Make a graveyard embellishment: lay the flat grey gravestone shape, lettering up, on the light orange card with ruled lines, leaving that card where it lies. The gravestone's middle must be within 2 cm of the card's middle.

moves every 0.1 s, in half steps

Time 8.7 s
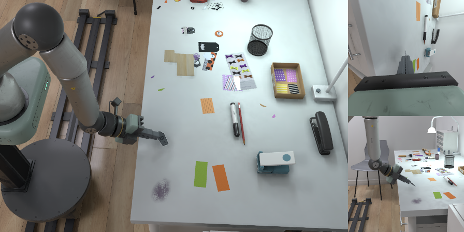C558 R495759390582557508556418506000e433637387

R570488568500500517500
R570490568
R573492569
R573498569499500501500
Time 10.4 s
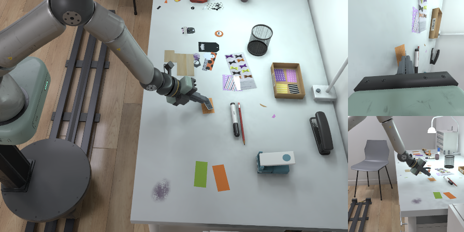C558 R533763427578562508561421507000e444647416

R501508499
hold
hold
R500502500
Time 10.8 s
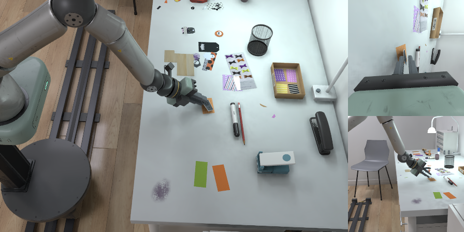C558 R534764427578562508561421507012e445648416

R497508500500500511500
R494514500499500523504
R496512498498500527500
R496512498496500528500
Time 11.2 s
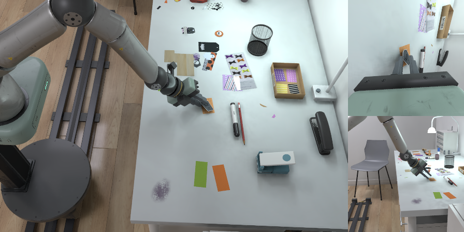C558 R533766427569572507571430507016e444647416

R496508501496500525500
R493504501498500521500
R489502500498500518500
R486498497498500516504
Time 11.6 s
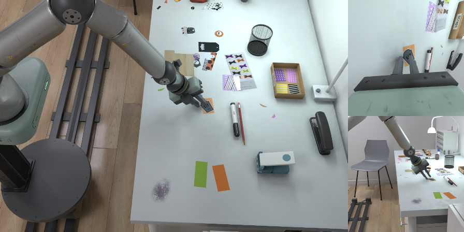C558 R531767427556583506582444509016e444647418

R482486498
R477468497500500503535
R473444498
R470424498500500500540
